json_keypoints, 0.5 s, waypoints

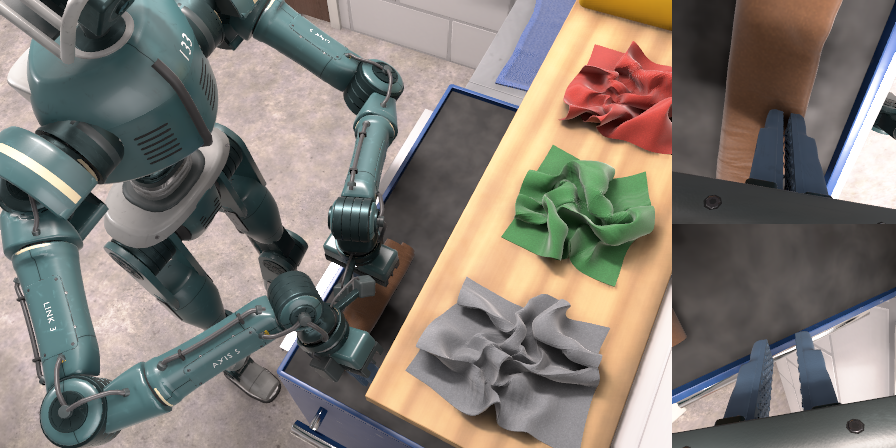R 547 -188 477, 47 -1 -88, 88 0 47, 19. L 447 -29 416, 1 0 -100, -100 1 -1, 4. Base. Camera 736 -403 1417, -34 39 -86, 86 49 -12
{"right": {"points": [490.8, -187.0, 583.1, 529.5, -188.2, 467.8, 564.3, -188.2, 486.2]}, "left": {"points": [446.2, -29.3, 536.0, 435.3, -29.1, 415.9, 459.2, -29.3, 416.1]}, "base": [0.0, 0.0, 0.000]}

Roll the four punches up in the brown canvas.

{"right": {"points": [491.2, -186.9, 583.1, 529.7, -188.2, 467.7, 564.5, -188.2, 486.1]}, "left": {"points": [439.8, -29.7, 533.0, 426.7, -29.1, 413.0, 453.7, -29.3, 413.1]}}
